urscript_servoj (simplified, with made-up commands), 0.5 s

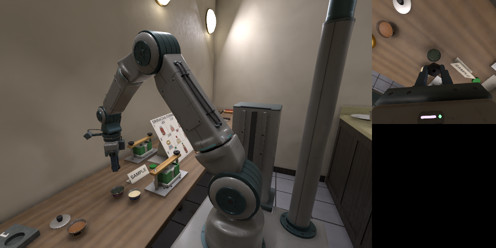R joints 86 29 -11 101 7 50 -55, 26 -508 148, 0 0 -100, -70 -71 0, 30. Torso joints 565. Base. Camera 435 87 516, -82 -50 -27, -51 86 -1
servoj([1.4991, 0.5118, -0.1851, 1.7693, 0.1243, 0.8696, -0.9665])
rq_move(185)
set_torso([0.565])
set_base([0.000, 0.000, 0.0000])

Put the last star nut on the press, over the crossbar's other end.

servoj([1.6571, 0.3339, -0.1447, 1.9617, 0.0650, 0.8494, -1.4211])
rq_move(215)
set_base([0.000, 0.000, -0.0005])
